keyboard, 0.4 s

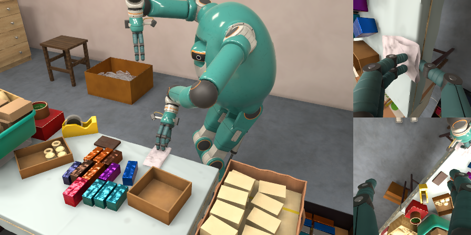R -162 449 1238, 0 100 0, 22 0 -97, 126, tips 0 -75 146, 12 74 147, -12 74 147. L -51 769 985, -22 75 -63, 27 66 70, 16, tips 0 17 146, 12 -16 147, -12 -16 147. Camera 1524, 1 53 84, 100 -1 0

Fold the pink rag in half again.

L> r3 s1 i1 x14 thumb 0 -6 0 index 0 7 0 middle 0 7 0
